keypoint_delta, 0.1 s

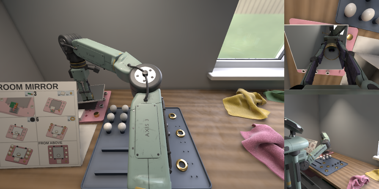R -284 334 495, 0 100 -2, 20 -2 -98, 45. Base. Camera 445, 0 57 82, 100 0 0

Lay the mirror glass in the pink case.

R453519511509498496491501512
